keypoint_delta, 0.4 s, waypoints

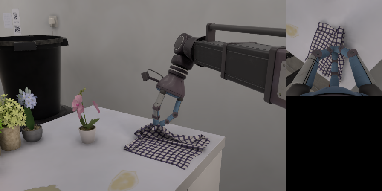R 44 322 824, -38 90 -21, 53 40 75, 0, tips 0 -5 147, 6 3 146, -9 7 147. Camera 1367, 0 28 96, 100 0 0

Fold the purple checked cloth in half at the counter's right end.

R507496531477486496491495490t500515492i484491489m517489489
